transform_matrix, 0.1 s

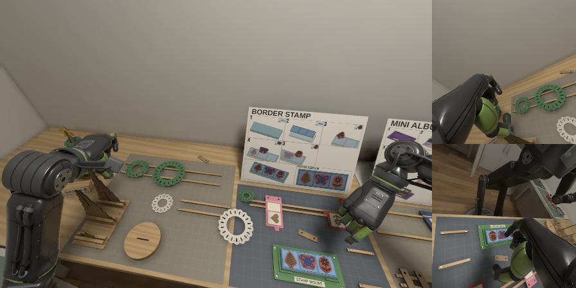R 319 -372 133, -1 0 -100, -65 76 0, 43, tips 15 7 120, 15 87 121, 6 43 74, -10 40 66, -22 39 59. L 463 278 252, 34 3 -94, -94 -8 -34, 27, tips 16 -18 106, 16 -76 108, 6 -44 74, -10 -40 66, -22 -39 59. Base. Camera 106 -2 634, 74 0 -67, -1 -100 0
right matrix: -0.756 -0.655 -0.005 0.319 -0.655 0.756 -0.003 -0.372 0.006 0.001 -1.000 0.133; gripper: 0.043; thumb: 0.015 0.007 0.120; index: 0.015 0.087 0.121; middle: 0.006 0.043 0.074; ring: -0.010 0.040 0.066; little: -0.022 0.039 0.059
left matrix: 0.088 -0.935 0.343 0.463 -0.996 -0.084 0.028 0.278 0.003 -0.344 -0.939 0.252; gripper: 0.027; thumb: 0.016 -0.018 0.106; index: 0.016 -0.076 0.108; middle: 0.006 -0.044 0.074; ring: -0.010 -0.040 0.066; little: -0.022 -0.039 0.059
base: 0.000 0.000 0.000

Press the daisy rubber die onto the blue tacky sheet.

done
